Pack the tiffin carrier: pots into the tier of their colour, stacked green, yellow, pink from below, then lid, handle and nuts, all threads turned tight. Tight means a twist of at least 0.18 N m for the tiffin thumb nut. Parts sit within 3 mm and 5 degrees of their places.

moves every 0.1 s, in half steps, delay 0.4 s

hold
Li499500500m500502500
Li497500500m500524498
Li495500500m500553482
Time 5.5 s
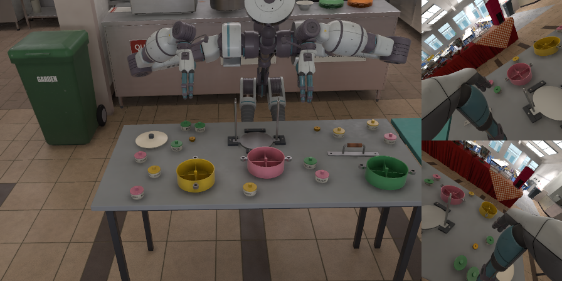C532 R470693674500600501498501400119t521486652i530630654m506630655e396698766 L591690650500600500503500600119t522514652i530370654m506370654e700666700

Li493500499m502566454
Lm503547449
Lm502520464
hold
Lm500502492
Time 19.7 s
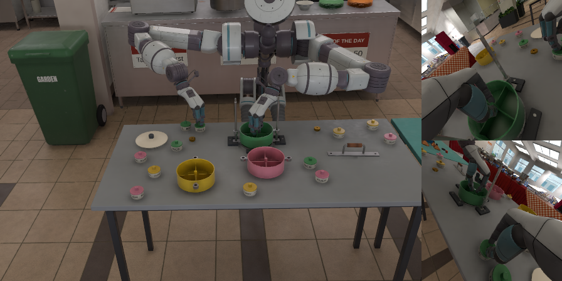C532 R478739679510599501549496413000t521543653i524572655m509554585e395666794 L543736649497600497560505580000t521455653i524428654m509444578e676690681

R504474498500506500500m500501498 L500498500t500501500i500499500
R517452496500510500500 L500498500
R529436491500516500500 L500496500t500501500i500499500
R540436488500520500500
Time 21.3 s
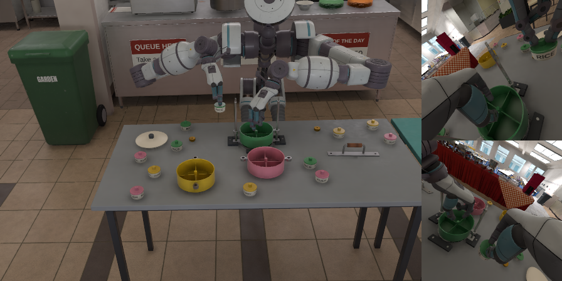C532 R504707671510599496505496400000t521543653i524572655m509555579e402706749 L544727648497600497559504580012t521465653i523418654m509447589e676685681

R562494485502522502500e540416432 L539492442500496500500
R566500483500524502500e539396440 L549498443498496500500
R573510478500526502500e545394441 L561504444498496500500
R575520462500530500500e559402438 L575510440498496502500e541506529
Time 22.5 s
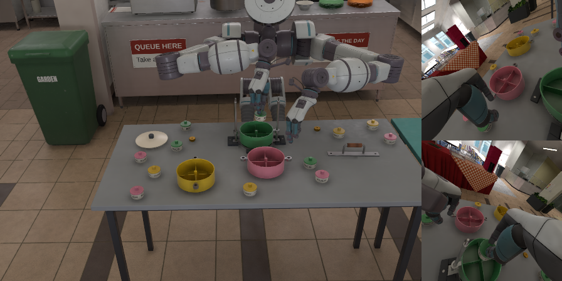C532 R547710648503600492443496418000t521543653i524572655m509555579e446672690 L580724610498600496553504585013t521465653i523418654m509446593e693684692

R500508500 L513532489
L504522496
hold
hold
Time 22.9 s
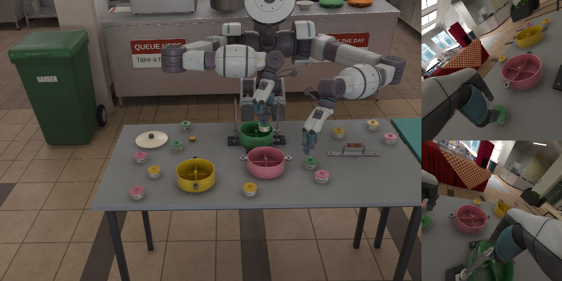C532 R550719643503600491436495424000t522543653i524572655m509555579e452663688 L593730600497600496553505585013t521465653i523418654m509446593e697687695

hold
R498516502e502490502 L500512502t501497500i500502500
R498532502e502478504 L500524502500498500500t500496500i500503500
R500546502e510468503 L500524502
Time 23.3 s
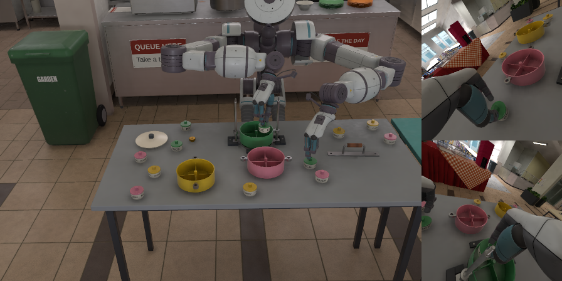C532 R550719643503600491436495423000t522543653i524572655m509555579e452663688 L595734599498600496552505585013t521465653i523418654m509446593e698690696

R500556500e510482499 L500516500t500497500i500503500
R500550500e504502496 Lt500497500i500503500
R500540500 L498502500t500497500i500503500
R500526500 Lt500497500i500503500
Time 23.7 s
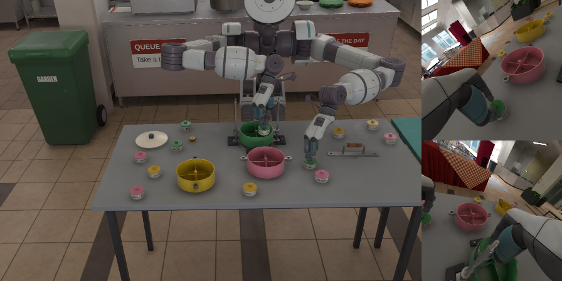C532 R550724643503600491436495423000t522543653i524572655m509555579e453660688 L595738599498600496552505585009t521462653i523420654m509446593e698691696

R500516500 Lt500497500i500503500
Lt500497500i500503500
R500500500 Lt500496500i500504500
Lt500499500i500501500
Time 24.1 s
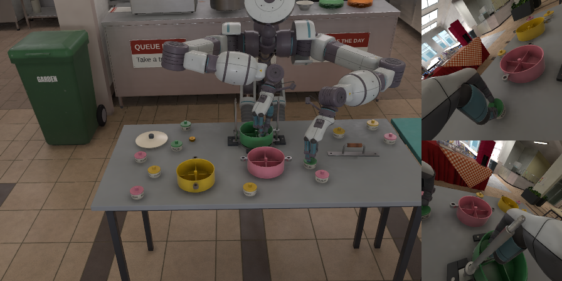C532 R550734643503600491436495423000t522543653i524572655m509555579e454660687 L594739599498600496552505585004t521459653i524423655m509446593e698691696

Lt501496499i501504499m500499498
Lt501492497i501508497m500501496
Lt501491497i501509497m500501496
Lt501490497i501510497m500500496
Lm500500496
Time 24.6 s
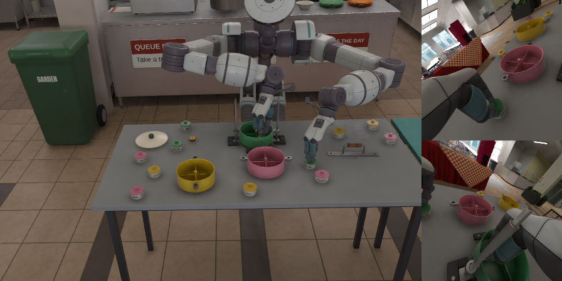C532 R550735643503600491436495423000t522543653i524572655m509555579e454661687 L594739599498600496552505585001t521457653i524426655m509446593e698691696

Rt501508498i501492497 Lm500500496
Rt500503499i500497499 Lm500500496
R500498500t500499500i500501500
R500496500 Lm500500496
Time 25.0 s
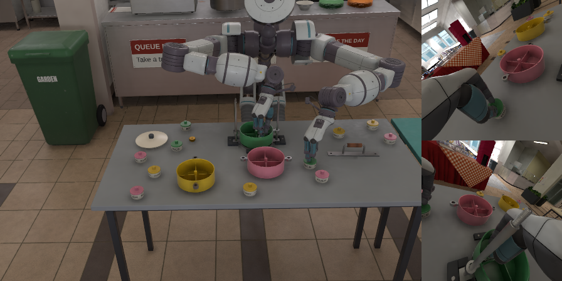C532 R550735643503600491436495423000t522543653i524572655m509555579e454661687 L594739599498600496552505585000t521456653i524427654m509446588e698691696

Rt500499500i500501500
R500496500i500501500
R500494500t501497500i500503500 L500498500m500499498
R500486500500498500500t500494500i499507500m500500502 L500488500
